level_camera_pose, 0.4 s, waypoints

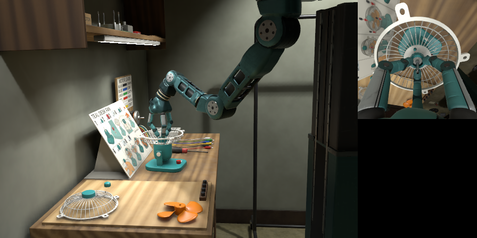R -84 345 1478, 1 100 0, 96 -1 -28, 24, tips 0 -19 152, 19 11 154, -18 10 153. Base. Camera 495, -1 19 98, 100 3 0
R479586619501600500596499472024t500500500i500500500m500500500 B500500500

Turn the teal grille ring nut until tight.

R479586620500600500579499562023i499499499m501500500
